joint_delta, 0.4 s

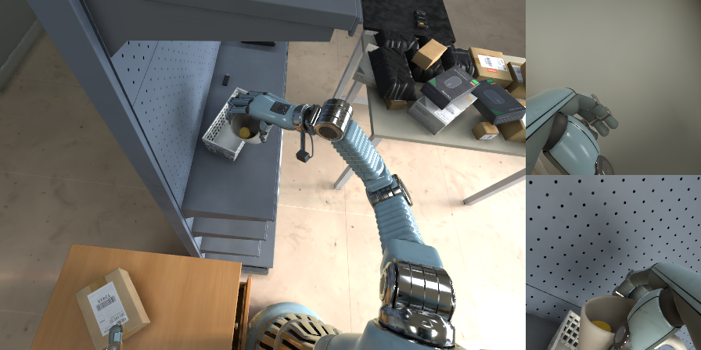R joints -13 53 51 119 57 -75 8, 383 -546 1203, 17 -7 -98, 94 -28 18, 81, tips 16 40 130, 25 137 128, 6 138 128, -12 134 122, -27 136 107. L joints 37 31 -37 132 -20 -65 151, 535 -7 1330, 45 -88 17, -89 -46 -1, 108, tips 16 -23 126, 25 -155 127, 7 -155 127, -11 -156 122, -28 -156 103. Torso joints 531. Camera 315 -91 1824, 0 -46 -89, -98 -20 10

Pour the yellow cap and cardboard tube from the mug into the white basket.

R499568435455403527438485t501518501i499481500m500489500r501496500l500501500 L499501500501500500500500
